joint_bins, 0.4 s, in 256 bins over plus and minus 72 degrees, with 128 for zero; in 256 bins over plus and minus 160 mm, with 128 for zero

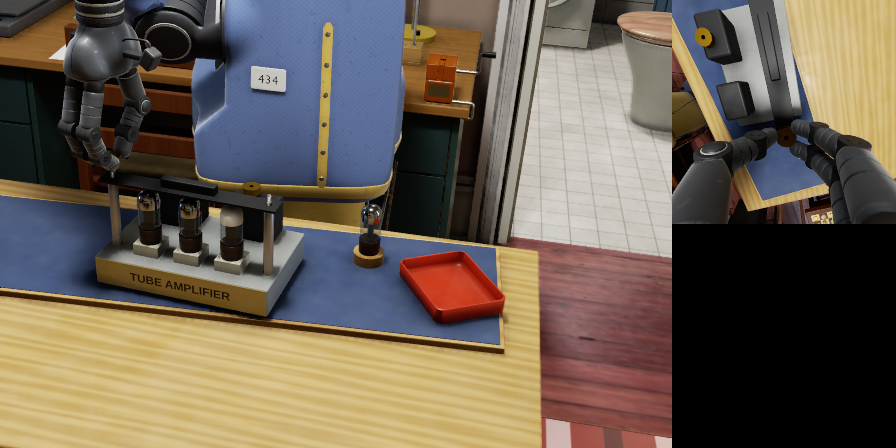R joints 159 33 -141 120 -60 44 -166, 615 -237 205, 0 0 -100, 86 -51 0, 15, tips 0 -19 176, 15 18 177, -15 18 177. Torso joints 453. Camera 1725 33 725, -87 3 -49, 1 100 5

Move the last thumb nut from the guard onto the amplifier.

119 134 152 133 112 128 180 1 128 128 128 128 128 128 128 128 128 128
